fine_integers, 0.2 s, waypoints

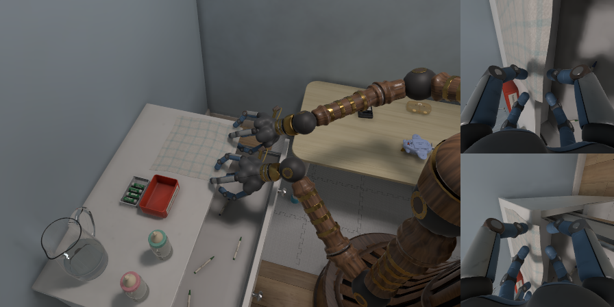R 745 341 189, 61 59 -53, -76 25 -60, 59, tips 0 -39 178, 40 0 178, 0 39 178, -40 0 179. L 598 495 190, 60 60 -53, 24 -76 -60, 60, tips 0 40 179, 40 0 179, 0 -40 179, -40 0 179. Camera -5 758 1209, 54 -27 -80, -48 -88 -2
74501,34112,18900,-14917,15189,-154,5897,0,-3932,17839,3957,2,17844,1,3925,17844,-4012,17,17870,59779,49528,18989,-22722,-96,-8907,6044,0,4025,17900,4004,-3,17882,13,-3980,17886,-3981,-8,17915

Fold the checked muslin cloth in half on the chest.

74834,34460,19060,-15104,15006,-26,5934,0,-3945,17818,3991,2,17856,1,3959,17856,-3964,2,17856,59715,49482,19134,-22720,-108,-8910,6018,0,4052,17899,4011,-2,17927,-2,-4012,17927,-4028,-17,17905
